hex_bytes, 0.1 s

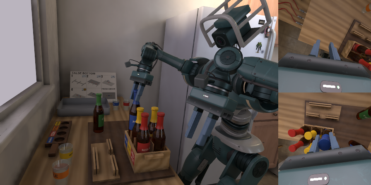R -6 212 789, -25 94 -21, -59 2 81, 30. L 158 207 418, -31 94 -14, -46 -1 89, 30. Base. Camera 1291, 1 23 97, 100 -6 0

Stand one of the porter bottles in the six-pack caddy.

7CE8058AB800800800FFF800800800800800800B90800800800
